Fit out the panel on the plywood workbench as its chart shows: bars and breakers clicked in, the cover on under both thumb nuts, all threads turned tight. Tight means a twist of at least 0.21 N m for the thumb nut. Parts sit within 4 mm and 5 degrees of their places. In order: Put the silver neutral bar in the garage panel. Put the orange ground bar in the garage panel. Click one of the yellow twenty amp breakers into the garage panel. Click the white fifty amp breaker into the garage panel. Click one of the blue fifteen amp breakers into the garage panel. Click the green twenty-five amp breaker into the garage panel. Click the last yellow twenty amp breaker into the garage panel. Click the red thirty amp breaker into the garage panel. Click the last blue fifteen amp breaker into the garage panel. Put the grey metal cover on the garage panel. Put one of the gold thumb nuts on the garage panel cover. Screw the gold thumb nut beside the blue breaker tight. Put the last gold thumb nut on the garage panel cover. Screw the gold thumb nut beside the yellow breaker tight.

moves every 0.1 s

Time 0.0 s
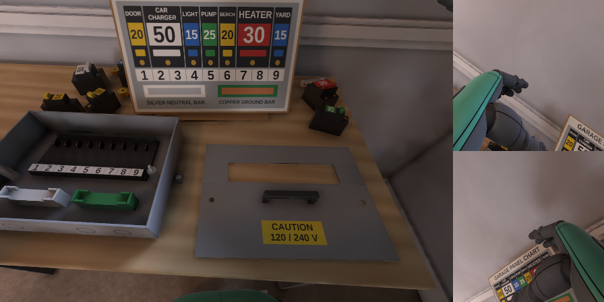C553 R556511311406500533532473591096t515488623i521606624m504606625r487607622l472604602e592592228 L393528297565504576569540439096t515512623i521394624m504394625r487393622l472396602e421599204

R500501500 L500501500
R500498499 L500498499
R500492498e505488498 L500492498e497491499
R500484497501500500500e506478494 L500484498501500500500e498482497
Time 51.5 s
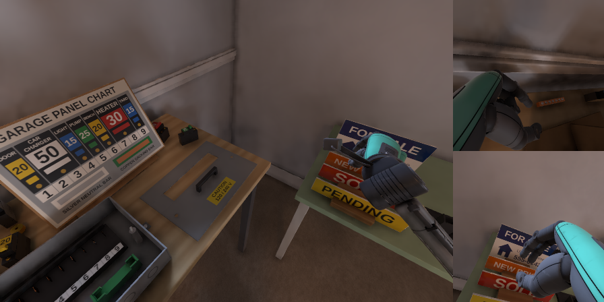C543 R581587340514584553563451561020t515529624i524564625m506565626r490540566l479539560e601590231 L352602339568551553573459446015t515475624i515432625m506456575r490460566l479461559e384579229

L513524522502494497500
L511524520502496499500
L509524518502497501500
L507523517503498502500
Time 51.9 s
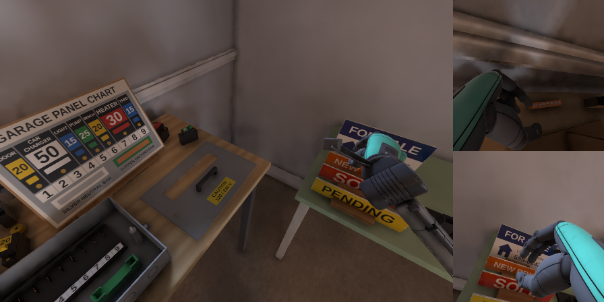C543 R581587340514584553563451561020t515529624i524564625m506565626r490540566l479539560e601590230 L356611348566548558576459449016t515475624i515432625m506456575r490460566l479461559e388583234

L506524515503498502500
L505520512502499502500
L504514509501499502500
L501507505
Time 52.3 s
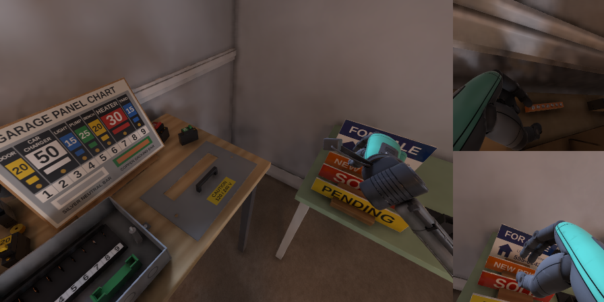C543 R581587340514584553563451561020t515529624i524564625m506565626r490540566l479539560e601590230 L358619353563548560577462449016t515475624i515432625m506456575r490460566l479461559e391585238

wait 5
L499501500
hold
hold
hold
L501504503501502503500
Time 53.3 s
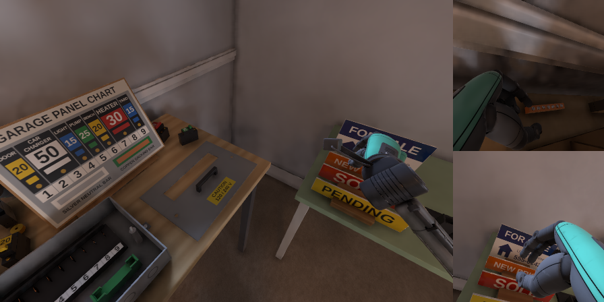C543 R581587340514584553563451561020t515529624i524564625m506565626r490540566l479539560e601590230 L358619353563549561578462450016t515475624i515432625m506456575r490460566l479461559e391585238

L501507507501504506500
L503510511501506509500
L503511513501507511500
L503513514502508512500
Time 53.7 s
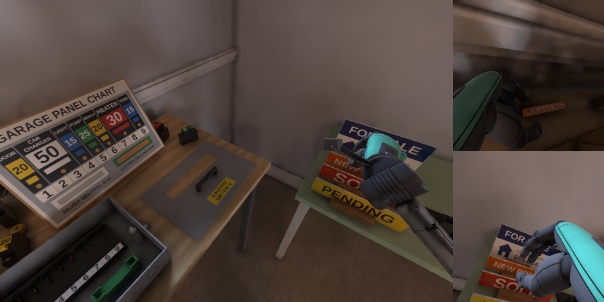C543 R581587340514584553563451561020t515529624i524564625m506565626r490540566l479539560e601590230 L359623357562555557577472443016t515475624i515432625m506456575r490460566l479461559e392585243

L502513514502508512500
L503512514502508512500
L504511513501507512500
L504509510501506510500
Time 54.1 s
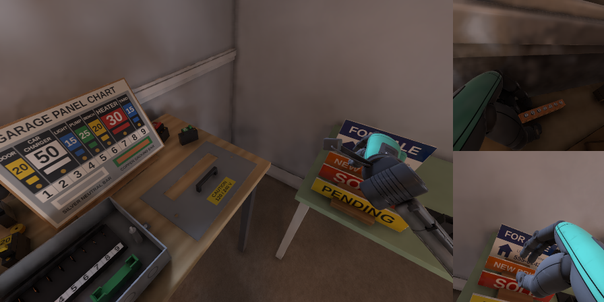C543 R581587340514584553563451561020t515529624i524564625m506565626r490540566l479539560e601590230 L360627362558563551574486434016t515475624i515432625m506456575r490460566l479461559e395584250

L503507507501505508500
L503505504l500500501
hold
hold
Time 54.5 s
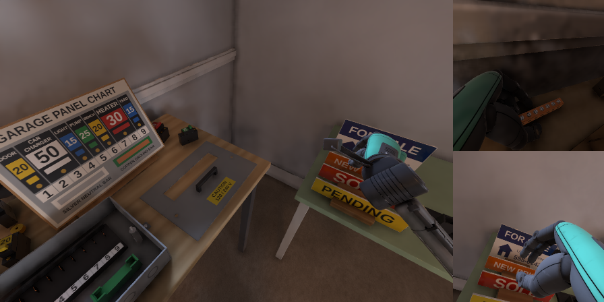C543 R581587340514584553563451561020t515529624i524564625m506565626r490540566l479539560e600590231 L361628364555567550572492431015t515475624i516433625m506456575r490460567l479461560e395583252

hold
L500503500t500496500i499503500
L500502500
Li500504500
Lt500497500i500504500
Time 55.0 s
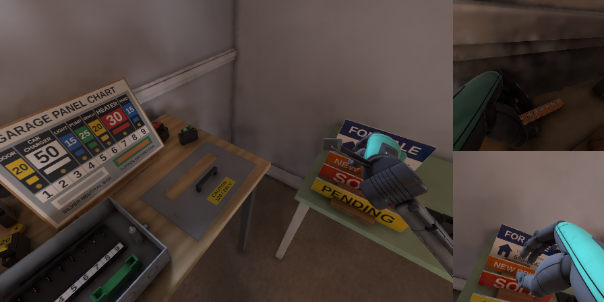C543 R581587340514584553563451561020t515529624i524564625m506565626r490540566l479539560e601590230 L361628364555567550572492431010t515471624i515435625m506456575r490460567l479461560e395583252

Lt500497500i500504500
Li500504500
Lt500497500i500505500
Li501505500
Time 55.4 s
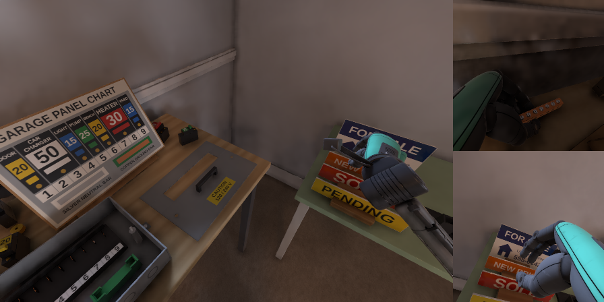C543 R581587340514584553563451561020t515529624i524564625m506565626r490540566l479539560e600590231 L361628364556567549572492431005t515468624i516440625m506456575r490460567l479461560e395583252

Lt500497500i501505500
Lt500501501i500501500
Lt501490497i502511496m500500498r500500498l500500499
Lt502478491i504521490m500500497r500500497l500500497
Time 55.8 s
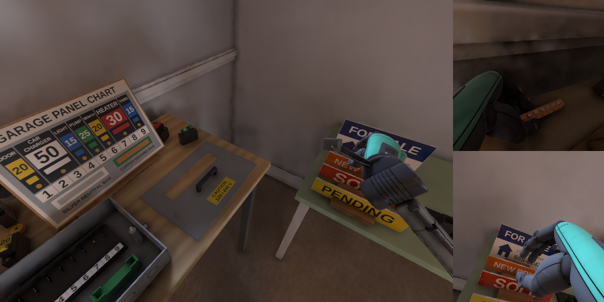C543 R581587340514584553563451561020t515529624i524564625m506565626r490540566l479539560e600590231 L361629364556567549572491431004t515468625i516442626m506456575r490460567l479461560e395583252

Lt503470486i505528485m500500497r500500497
L499500499500499498500t503472487i505527486m500500497r500500497l501500497
L498498497500497496500t502479492i504521491m500500497r500500497
L496494493499495493500t503481493i503520492m500500497r500500497l501499498
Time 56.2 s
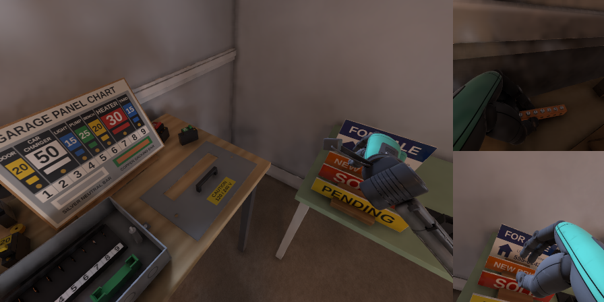C543 R581587340514584553563451561020t515529624i524564625m506565626r490540566l479539560e601590230 L361628363556566550572490432000t514464623i516443625m506456570r490460562l479461556e395583251

L495491490499494490500t504485495i503517493m500500497r500500497l500500498
L495489488499493488500t504489497i502513495m500500497r500500497l500500498
L496489486499492488500t504488496i500515494m500500497l500500498
L497490485499492488500t505484494i501518492m500500497r500499498l500499498
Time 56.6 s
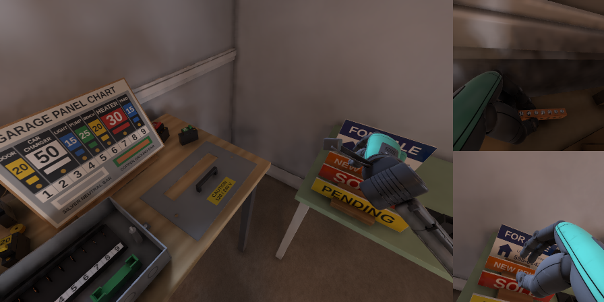C543 R581587340514584553563451561020t515529624i524564625m506565626r490540566l479539560e601590230 L359624359560558555576477440000t514465623i517443625m506456566r491460559l479460553e393584245

L497490485499492488500t505481493i503520491m500500497e492500481
L497492487498493489500t505478491i504523489m500499498r499499498l500499499e493498484
L497493490499494491500t506475489i505525487m500499498l500499499e494498487
L499496493499496493500t506473488i505528485r500499499e497500492
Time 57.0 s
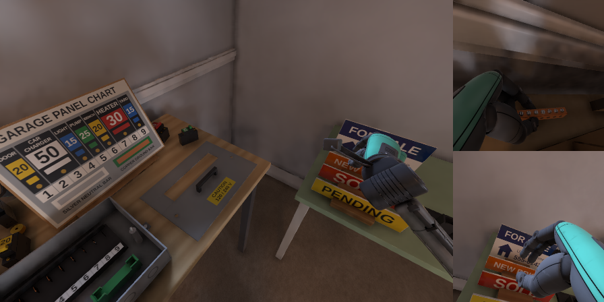C543 R581587340514584553563451561020t515529624i524564625m506565626r490540566l479539560e601590231 L358620354562550560578465448000t514464623i518444625m506455563r490459557l479459552e391585239

Lr500498499l500499499
hold
hold
L499497497
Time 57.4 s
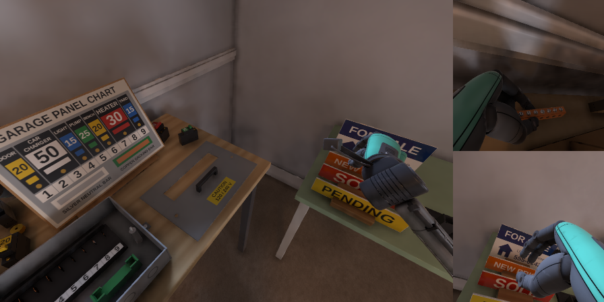C543 R581587340514584553563451561020t515529624i524564625m506565626r490540566l479539560e601590230 L358619353563548561578462450000t514464623i516444625m506455562r490457556l478458551e391585238

L498492494499501499500
L495485489498501498500
L494480485498501498500
L493477482498502498500
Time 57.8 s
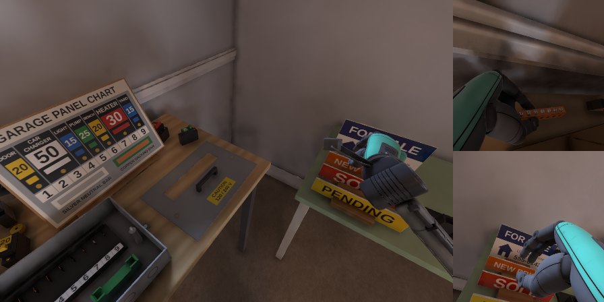C543 R581587340514584553563451561020t515529624i524564625m506565626r490540566l479539560e601590230 L357614349564548559577460450000t514464623i516444625m506455562r490457556l478458551e388583235

L492476480498503498500
L488475479498504500500
L485475477498506503500
L482474474498508505500
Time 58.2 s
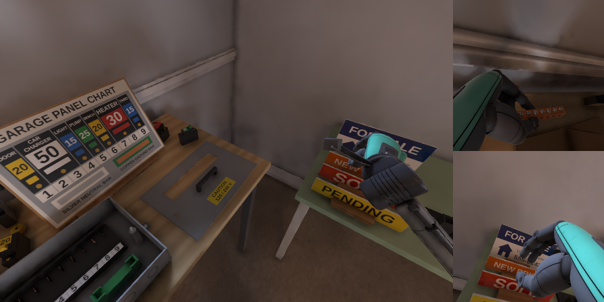C543 R581587340514584553563451561020t515529624i524564625m506565626r490540566l479539560e601590230 L353605342567550556574458448000t514464623i516444625m506455562r490457556l478458551e384579229

L481475472499508506500t507473488i506527486
L478475469500509507500
L476477466500508509500
L476482460500504509500
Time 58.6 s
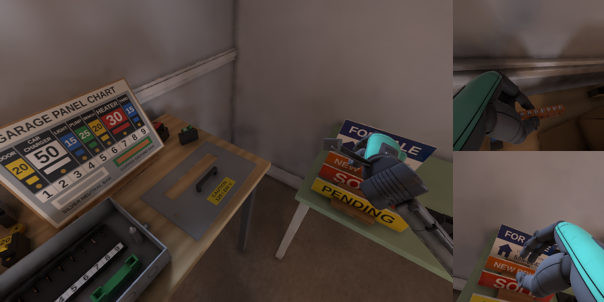C543 R581587340514584553563451561020t515529624i524564625m506565626r490540566l479539560e601590230 L344594328567558546572465439000t516465623i516444625m506455562r490457556l478458551e380574224

L479490454500499507500
L481498449501494506500
L482502446501492506500
L484505445501490506500
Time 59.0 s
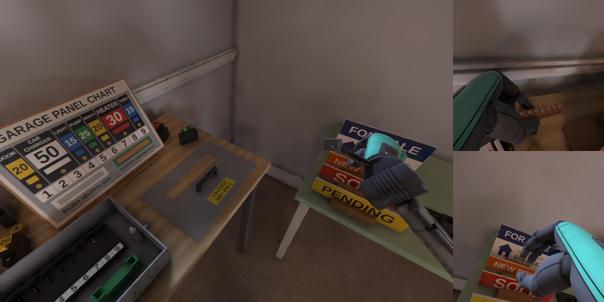C543 R581587340514584553563451561020t515529624i524564625m506565626r490540566l479539560e601590230 L336592309558563551578473443000t517465623i516444625m506455562r490457556l478458551e384577211

L487507445501490507500
L490510444501489507500e528516463
L492512444501488507500e532515464
L494513444502488507500e535515467
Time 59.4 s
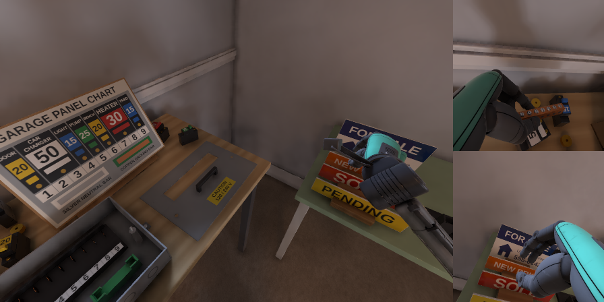C543 R581587340514584553563451561020t515529624i524564625m506565626r490540566l479539560e601590230 L330595287543568559588482456000t517465623i516444625m506455562r490457556l478458551e395584197

L494513445502488508500
L494513445501488508500
L494514446501489507500
L495518449501490506500
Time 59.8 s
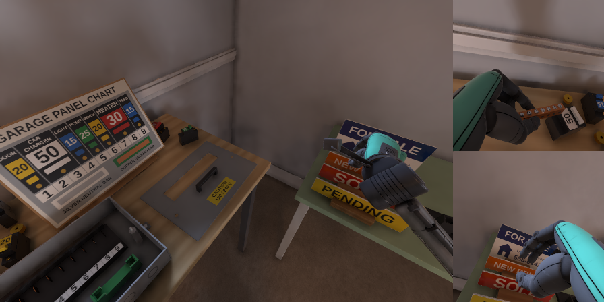C543 R581587340514584553563451561020t515529624i524564625m506565626r490540566l479539560e601590230 L327600265526571566595493471000t517465623i516444625m506455562r490457556l478458551e410589187

L496523454502491506500
L498530464501493505500
L500537475501496503500
L501539485500498501500
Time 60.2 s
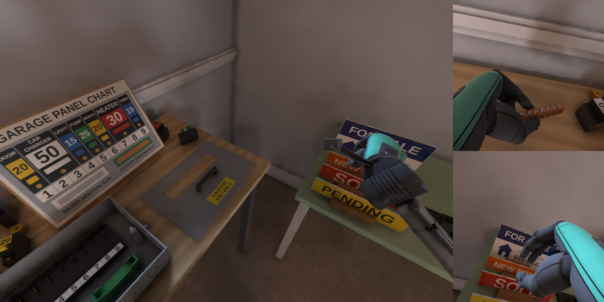C543 R581587340514584553563451561020t515529624i524564625m506565626r490540566l479539560e601590231 L326611250514571569598500480000t517465623i516444625m506455562r490457556l478458551e422593184

L502537490t504473488
L502528494
L502519496
L501509499
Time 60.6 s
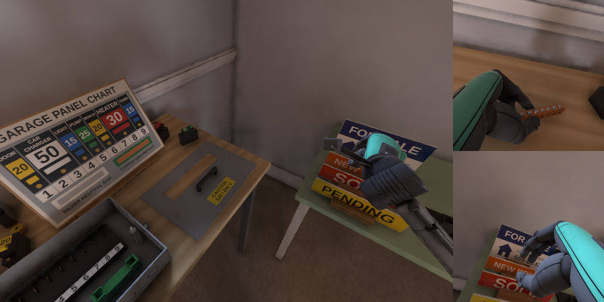C543 R581587340514584553563451561020t515529624i524564625m506565626r490540566l479539560e601590231 L327622247514571569598500481000t516465623i516444625m506455562r490457556l478458551e425595185

hold
hold
hold
L500504499501500501500
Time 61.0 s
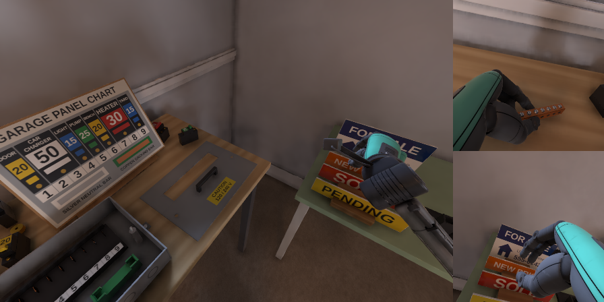C543 R581587340514584553563451561020t515529624i524564625m506565626r490540566l479539560e601590230 L327623247514571569598500481000t516465623i516444625m506455562r490457556l478458551e425595186

L500508499503500502500
L500512499504500502500
L500512499504500503500
L500510500503500502500
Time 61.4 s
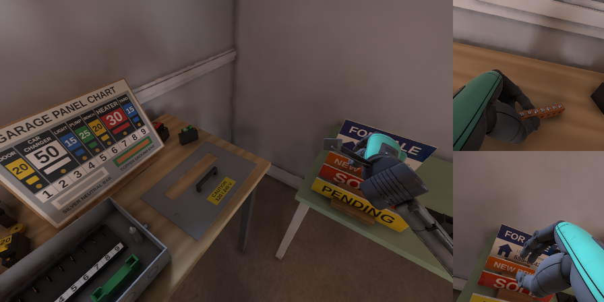C543 R581587340514584553563451561020t515529624i524564625m506565626r490540566l479539560e601590231 L327627247512568572598504481000t516465623i516444625m506455562r490457556l478458551e427597188

L500508500
L500507500
L500506500
L501504500t503473488
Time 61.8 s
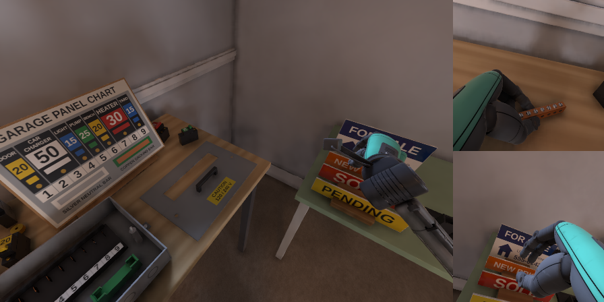C543 R581587340514584553563451561020t515529624i524564625m506565626r490540566l479539560e601590231 L327629247511567573598505481000t517464623i516444625m506455562r490457556l478458551e427598189

L501503500
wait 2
Lt501486495i503515494
Lt500499500i500501500
Lt500501500i500499500
L500503500t500502500i499499500
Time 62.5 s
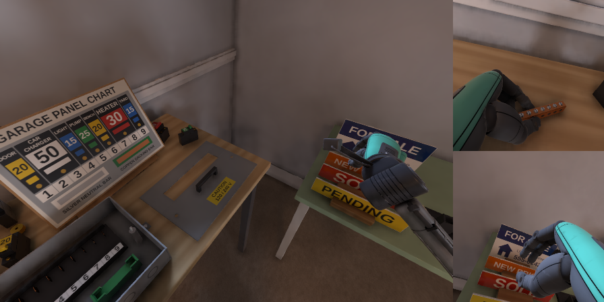C543 R581587340514584553563451561020t515529624i524564625m506565626r490540566l479539560e600590231 L327629247511567573598505481003t517466624i516442626m506455562r490457556l478458551e427598189

Li500499499
Lt499503500i499498500
Lt498510500i499490499m500501504r500500503l500501503
Lt497513501i499487500r500501504
Lt497513501i499487500m500501508r500502507l501502506
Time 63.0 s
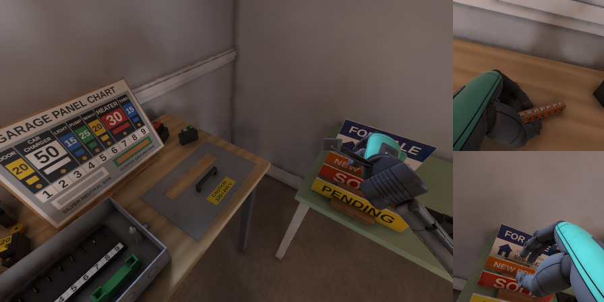C543 R581587340514584553563451561020t515529624i524564625m506565626r490540566l479539560e600590231 L327629247511567573598505481013t518472623i515433625m506456566r490458559l478459553e427598189

Lt496510501i500496500m500500505l500501503
Lt495509500i500502500m500500506r500499503l500500503
L500502500t495507501m500500502r500500502l500500502
L500501500t495506501m500500502r500500502
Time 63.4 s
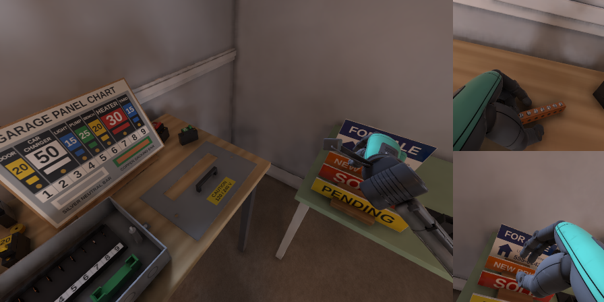C543 R581587340514584553563451561020t515529624i524564625m506565626r490540566l479539560e600590231 L327629247511567573598505481020t517479624i515430625m506456572r490459564l478460557e427598189

Lt495505501m500500502
L501500500t495503500r500501501l500500501
L501495500t495502500
L501486500498500501500t496501500
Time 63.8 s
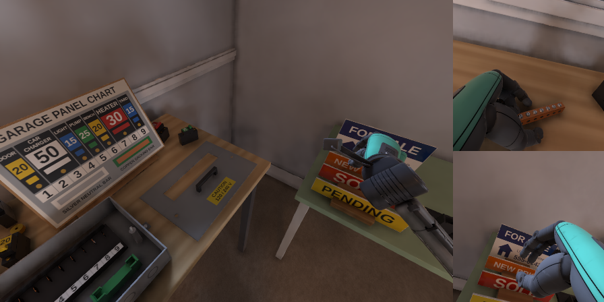C543 R581587340514584553563451561020t515529624i524564625m506565626r490540566l479539560e601590231 L327628247511567573598505481022t514481624i515430625m507457574r490460566l478460559e427597188

L500476501494499501500t500497500l501501501
L501473504487498502500t503495500
L502476508480497503500t503495500
L502481510475497504500
